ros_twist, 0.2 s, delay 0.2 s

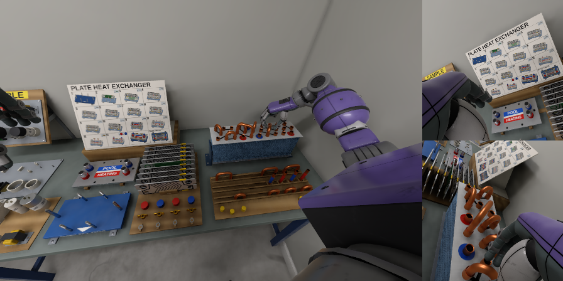R 436 -500 207, 5 3 -100, 73 68 6, 27, tips 15 26 124, 23 68 125, 7 68 125, -10 41 62. L 408 167 444, 0 0 -100, -100 0 0, 96, tips 15 12 123, 21 -106 124, 4 -106 125, -13 -107 122. Base. Head -27 44. Camera 102 -37 609, 64 -33 -70, -46 -89 0

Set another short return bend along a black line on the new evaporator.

right_twist: {linear: {x: -0.003, y: -0.001, z: 0.017}, angular: {x: 0.00, y: 0.00, z: 0.00}}
right_gripper: {position: 0.027}
right_thumb: {thumb_x: 0.000, thumb_y: 0.000, thumb_z: 0.000}
right_index: {index_x: 0.000, index_y: 0.000, index_z: 0.000}
right_middle: {middle_x: 0.000, middle_y: 0.000, middle_z: 0.000}
right_ring: {ring_x: 0.000, ring_y: 0.000, ring_z: 0.000}
left_twist: {linear: {x: 0.000, y: 0.000, z: 0.000}, angular: {x: 0.00, y: 0.00, z: 0.00}}
left_gripper: {position: 0.096}
left_thumb: {thumb_x: 0.000, thumb_y: 0.000, thumb_z: 0.000}
left_index: {index_x: 0.000, index_y: 0.000, index_z: 0.000}
left_middle: {middle_x: 0.000, middle_y: 0.000, middle_z: 0.000}
left_ring: {ring_x: 0.000, ring_y: 0.000, ring_z: 0.000}
cmd_vel: {linear: {x: 0.000, y: 0.000}, angular: {z: 0.00}}
head: {pan: 0.00, tilt: 0.00}
